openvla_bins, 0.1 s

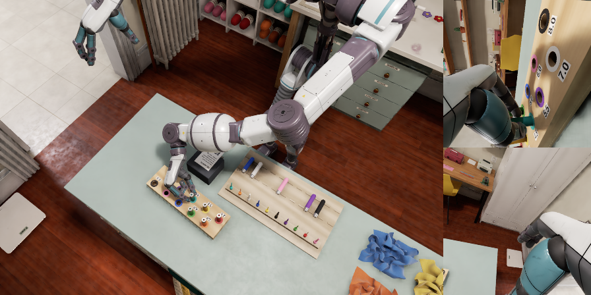R -319 -288 906, -1 48 88, -83 49 -28, 119, tips 21 -13 152, 30 130 154, 6 130 155. L -127 189 1237, 59 75 28, 62 -65 43, 3, tips 22 -41 153, 24 -75 155, 9 -55 83. Base. Camera 1242, 1 -49 -87

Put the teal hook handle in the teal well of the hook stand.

128 128 128 128 128 128 255 128 128 128 128 128 128 128 128 128 128 128 128 128 128 128 7 128 128 128 128 128 128 128 128 128 128 128 128
